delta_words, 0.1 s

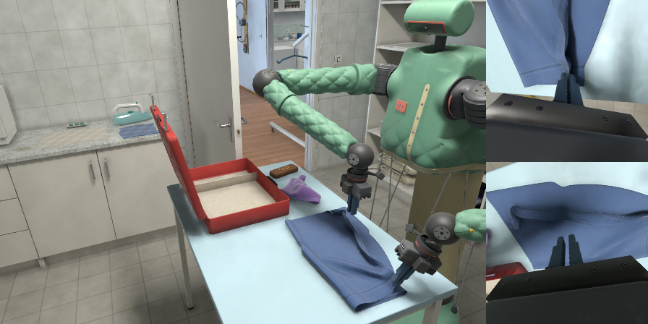R 359 685 1073, -5 100 -1, 36 1 -93, 9. L 427 764 810, -45 89 7, 89 45 -10, 3. Base. Camera 808, -2 41 91, 100 4 0

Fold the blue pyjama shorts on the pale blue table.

R left 11 down 6 near 32 tipright 1 close 2 L right 5 down 4 near 3 tipaway 1 tipleft 6 close 3 B500500500
